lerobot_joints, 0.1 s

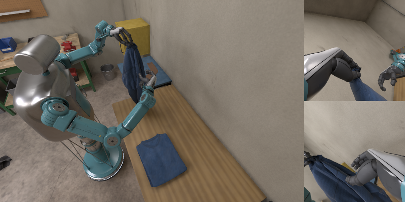R joints 48 29 -15 88 102 -58 44, 544 -124 1376, -19 98 0, 98 19 0, 36, tips 15 21 124, 21 71 126, 4 72 125. L joints 85 24 -40 99 71 -53 14, 504 -10 1527, 42 -64 -64, -36 53 -77, 2, tips 14 -33 124, 21 -49 125, 3 -52 127. Torso joints 477. Base. Camera 299 -811 1924, 26 61 -75, 91 -41 -2
{"right_j1.pos": 48.4, "right_j2.pos": 28.7, "right_j3.pos": -15.0, "right_j4.pos": 87.6, "right_j5.pos": 102.0, "right_j6.pos": -58.2, "right_j7.pos": 44.1, "right_grip.pos": 38, "right_thumb_x.pos": 15.3, "right_thumb_y.pos": 20.5, "right_thumb_z.pos": 124.5, "right_index_x.pos": 21.0, "right_index_y.pos": 71.2, "right_index_z.pos": 125.6, "right_middle_x.pos": 4.2, "right_middle_y.pos": 71.9, "right_middle_z.pos": 125.4, "left_j1.pos": 84.8, "left_j2.pos": 24.3, "left_j3.pos": -39.7, "left_j4.pos": 99.4, "left_j5.pos": 70.6, "left_j6.pos": -52.6, "left_j7.pos": 13.6, "left_grip.pos": 2, "left_thumb_x.pos": 13.7, "left_thumb_y.pos": -33.2, "left_thumb_z.pos": 124.2, "left_index_x.pos": 21.4, "left_index_y.pos": -49.4, "left_index_z.pos": 125.4, "left_middle_x.pos": 2.7, "left_middle_y.pos": -51.6, "left_middle_z.pos": 126.7, "t1.pos": 477.5, "forward.pos": 0.0, "left.pos": 0.0, "turn_left.pos": 0.0}

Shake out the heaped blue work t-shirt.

{"right_j1.pos": 54.0, "right_j2.pos": 24.7, "right_j3.pos": -17.0, "right_j4.pos": 79.7, "right_j5.pos": 103.8, "right_j6.pos": -61.9, "right_j7.pos": 40.4, "right_grip.pos": 33, "right_thumb_x.pos": 15.3, "right_thumb_y.pos": 22.5, "right_thumb_z.pos": 124.5, "right_index_x.pos": 21.0, "right_index_y.pos": 70.2, "right_index_z.pos": 125.6, "right_middle_x.pos": 4.2, "right_middle_y.pos": 70.9, "right_middle_z.pos": 125.4, "left_j1.pos": 84.8, "left_j2.pos": 24.4, "left_j3.pos": -39.6, "left_j4.pos": 99.5, "left_j5.pos": 70.6, "left_j6.pos": -52.5, "left_j7.pos": 13.6, "left_grip.pos": 0, "left_thumb_x.pos": 20.3, "left_thumb_y.pos": -74.2, "left_thumb_z.pos": 103.3, "left_index_x.pos": 17.6, "left_index_y.pos": -21.6, "left_index_z.pos": 109.1, "left_middle_x.pos": 5.8, "left_middle_y.pos": -34.7, "left_middle_z.pos": 116.6, "t1.pos": 477.5, "forward.pos": 0.0, "left.pos": 0.1, "turn_left.pos": 0.0}
